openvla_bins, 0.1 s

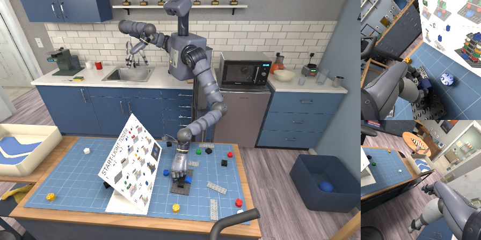R -270 -354 1156, 1 82 57, -91 24 -33, 96, tips 15 -12 123, 21 106 124, 4 106 125, -13 107 122, -28 104 102. L -17 294 939, 3 82 57, 27 -55 79, 14, tips 17 -27 124, 15 -66 125, 7 -45 62, -11 -43 56, -22 -42 51. Base. Camera 819, -1 -82 -57

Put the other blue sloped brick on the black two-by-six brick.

128 128 128 128 128 128 255 128 128 128 128 128 128 128 128 128 128 128 128 128 128 128 128 131 130 128 128 128 0 128 128 128 128 128 128 128 128 128 128 128 128 128 128 128 128 128 128
